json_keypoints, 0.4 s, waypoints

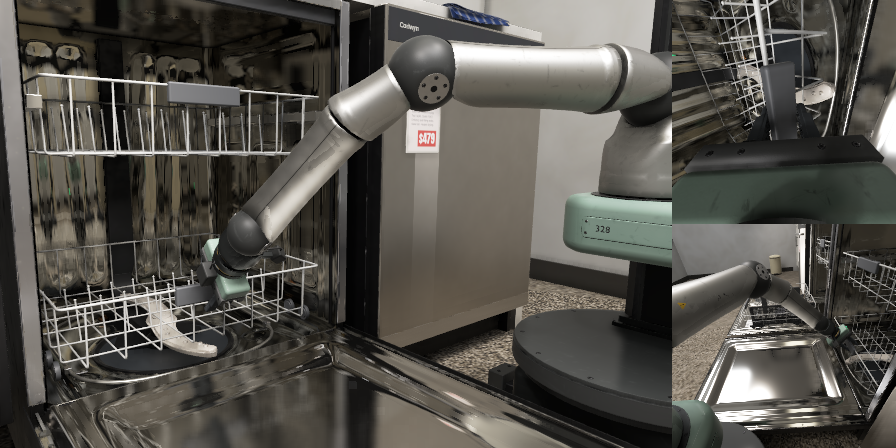R 513 -582 137, -1 -76 -65, 0 65 -76, 36. Camera 938 314 424, -63 -76 -15, -77 64 1
{"arm": {"points": [513.9, -490.7, 215.1, 512.9, -599.7, 157.7, 513.0, -563.4, 115.6]}}

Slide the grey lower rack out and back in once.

{"arm": {"points": [513.9, -490.7, 215.1, 512.9, -607.8, 167.1, 513.1, -555.1, 106.2]}}
